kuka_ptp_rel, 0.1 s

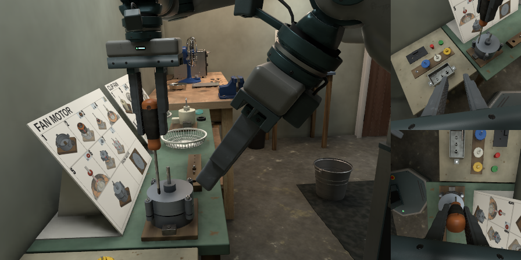R joints 81 13 -89 91 -99 89 7, 594 25 242, 1 0 -100, 95 -31 1, 32. L joints 14 36 -12 135 -132 95 4, 520 222 229, 45 -36 -82, -62 -78 0, 35. Torso joints 912. Base. Camera 603 570 403, -16 -94 -30, -98 18 -5

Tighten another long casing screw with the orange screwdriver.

R: PTP_REL {A1 0.44, A2 -0.23, A3 -0.89, A4 1.55, A5 0.04, A6 -0.08, A7 -10.46}
R: GRIP(22.1)
